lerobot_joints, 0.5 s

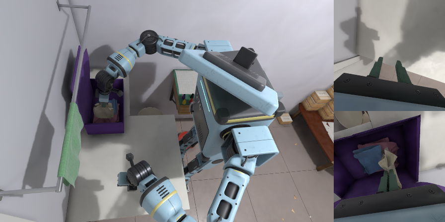R joints 98 30 -106 75 -92 67 -132, 572 -195 172, 15 4 -99, 1 100 4, 2. L joints 93 59 -94 116 -107 71 -31, 447 267 210, 25 -8 -96, -97 0 -26, 36. Torso joints 512. Base. Camera 419 498 1139, -18 -54 -82, -98 12 13
{"right_j1.pos": 97.7, "right_j2.pos": 29.6, "right_j3.pos": -105.7, "right_j4.pos": 75.2, "right_j5.pos": -91.5, "right_j6.pos": 66.8, "right_j7.pos": -132.2, "right_grip.pos": 2, "left_j1.pos": 92.9, "left_j2.pos": 59.4, "left_j3.pos": -94.2, "left_j4.pos": 115.9, "left_j5.pos": -107.2, "left_j6.pos": 71.2, "left_j7.pos": -31.1, "left_grip.pos": 33, "t1.pos": 512.4, "forward.pos": 0.0, "left.pos": 0.0, "turn_left.pos": 0.0}

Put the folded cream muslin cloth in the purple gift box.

{"right_j1.pos": 95.0, "right_j2.pos": 30.0, "right_j3.pos": -105.3, "right_j4.pos": 72.3, "right_j5.pos": -90.8, "right_j6.pos": 65.0, "right_j7.pos": -131.3, "right_grip.pos": 0, "left_j1.pos": 92.9, "left_j2.pos": 59.4, "left_j3.pos": -94.2, "left_j4.pos": 115.9, "left_j5.pos": -107.1, "left_j6.pos": 71.2, "left_j7.pos": -31.1, "left_grip.pos": 33, "t1.pos": 512.3, "forward.pos": 0.1, "left.pos": -0.1, "turn_left.pos": 0.0}
